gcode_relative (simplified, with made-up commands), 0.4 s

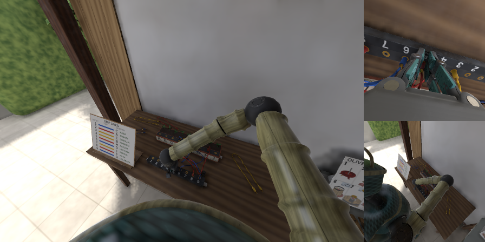R 478 244 58, 22 1 -97, 1 100 1, 12. Base. Head 23 42. Camera 127 31 860, 69 29 -66, 39 -92 0

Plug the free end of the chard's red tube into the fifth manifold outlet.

G91 G1 X0.2 Y0.5 Z2.2 A0.0 B0.5 C0.1 S0.0
